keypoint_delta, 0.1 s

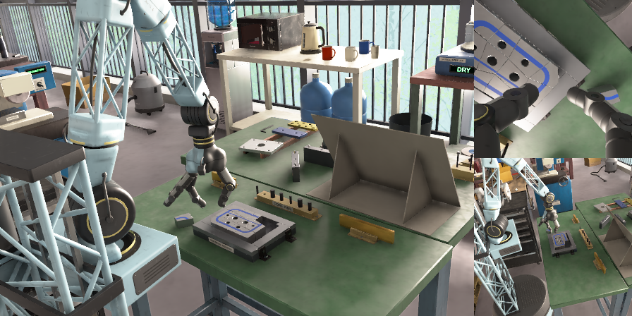R -136 658 1285, 0 100 -1, -99 0 13, 35, tips 0 -30 176, 30 125 157, 0 28 178, -30 125 157. Camera 767, -4 38 92, 100 9 0

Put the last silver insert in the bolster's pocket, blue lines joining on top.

R445507532503500519495500486t500500500i500500501m500500500r500500500
